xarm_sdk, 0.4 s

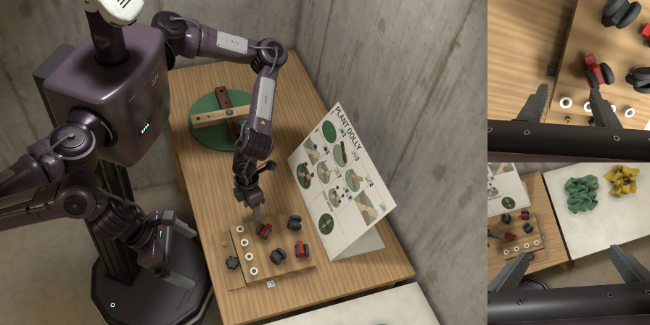R 391 -313 444, 60 24 -76, 40 -91 3, 110. L 409 57 109, 18 -6 -98, 74 -65 18, 56. Base. Camera 650 -731 1393, -21 58 -79, 93 37 3
right.set_servo_cartesian([390.9, -313.3, 444.5, 177.7, -40.5, 25.4])
right.set_gripper_position(850)
left.set_servo_cartesian([408.9, 57.0, 108.8, 169.8, -4.0, 49.5])
left.set_gripper_position(432)
base.move(0.0, 0.0, 0.0)

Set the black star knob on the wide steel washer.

right.set_servo_cartesian([390.6, -314.5, 444.2, 177.7, -40.6, 25.4])
left.set_servo_cartesian([400.6, -54.8, 104.5, 179.0, -1.0, 45.3])
base.move(0.1, -0.1, 0.0)
